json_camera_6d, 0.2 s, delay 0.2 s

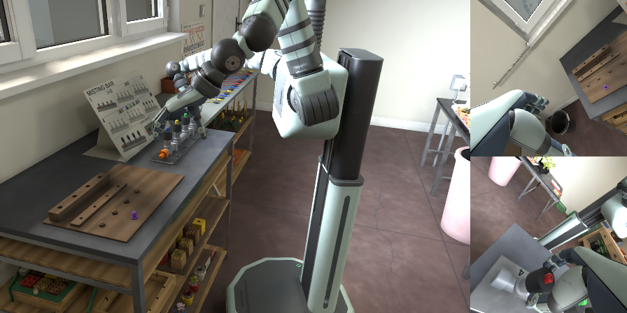R -190 -205 1687, -5 90 43, 85 26 -45, 44, tips 13 11 104, 20 67 105, 6 68 105, -8 34 55. L -120 -48 825, -5 90 43, 100 2 7, 81, tips 13 10 103, 18 -89 104, 3 -89 105, -11 -90 102. Base. Camera 662, 5 -90 -43
{"right": {"position": [-0.190, -0.205, 1.687], "rotation": [0.521, -0.342, 0.782, 0.852, 0.263, -0.453], "gripper": 0.044, "thumb": [0.013, 0.011, 0.104], "index": [0.020, 0.067, 0.105], "middle": [0.006, 0.068, 0.105], "ring": [-0.008, 0.034, 0.055]}, "left": {"position": [-0.120, -0.048, 0.825], "rotation": [-0.057, -0.431, 0.900, 0.997, 0.017, 0.072], "gripper": 0.081, "thumb": [0.013, 0.010, 0.103], "index": [0.018, -0.089, 0.104], "middle": [0.003, -0.089, 0.105], "ring": [-0.011, -0.090, 0.102]}, "base": [0.000, 0.000, 0.000]}

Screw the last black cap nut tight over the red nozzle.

{"right": {"position": [-0.190, -0.206, 1.685], "rotation": [0.149, -0.418, 0.896, 0.988, 0.102, -0.117], "gripper": 0.044, "thumb": [0.013, 0.011, 0.104], "index": [0.020, 0.067, 0.105], "middle": [0.005, 0.068, 0.105], "ring": [-0.008, 0.034, 0.055]}, "left": {"position": [-0.119, -0.048, 0.825], "rotation": [-0.057, -0.431, 0.900, 0.997, 0.018, 0.072], "gripper": 0.081, "thumb": [0.013, 0.010, 0.103], "index": [0.018, -0.089, 0.104], "middle": [0.003, -0.089, 0.105], "ring": [-0.011, -0.090, 0.102]}, "base": [0.000, 0.000, 0.000]}
